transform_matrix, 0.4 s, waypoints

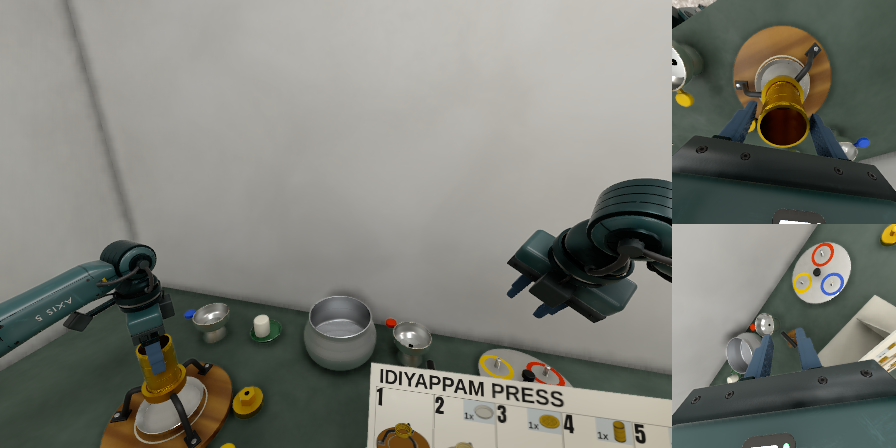R 465 -310 335, 55 -11 -83, -69 -61 -38, 32. L 526 357 172, 1 1 -100, 78 62 2, 73. Base. Camera 123 -1 584, 94 -1 -33, -1 -100 0
right matrix: 0.469 -0.690 0.551 0.465 -0.781 -0.615 -0.106 -0.310 0.412 -0.381 -0.828 0.335; gripper: 0.032
left matrix: -0.622 0.783 0.009 0.526 0.783 0.622 0.015 0.357 0.006 0.016 -1.000 0.172; gripper: 0.073
base: 0.000 0.000 0.000

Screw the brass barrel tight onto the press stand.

left gripper: 0.028
